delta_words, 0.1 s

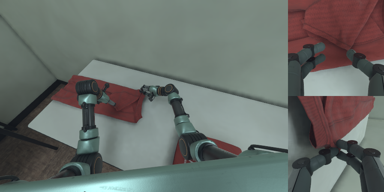R -12 659 510, -74 53 41, -51 -84 17, 0, tips 0 -4 141, 12 8 145, -12 7 144. L -217 613 385, 15 95 27, 88 0 -48, 39, tips 0 28 146, 12 -28 147, -12 -27 146. Base. Head -6 54. Camera 710, 0 81 58, 100 0 0

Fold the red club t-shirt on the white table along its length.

R left 8 away 4 cw 1t500521487i500482491m500482491 L right 0 close 1t500500500i500500500m500500500 B495486507
